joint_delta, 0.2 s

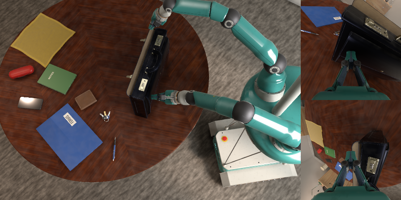R joints 23 39 47 -20 59 93, 634 -534 1098, 41 -20 -89, -80 38 -46, 0. L joints -31 63 81 -138 22 154, 679 -167 984, 78 -37 -50, -20 -91 37, 0. Torso joints 579. Camera 694 496 2485, 0 -40 -92, -99 14 -6

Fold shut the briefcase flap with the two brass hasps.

R499582370509533484500 L500499501499500501501
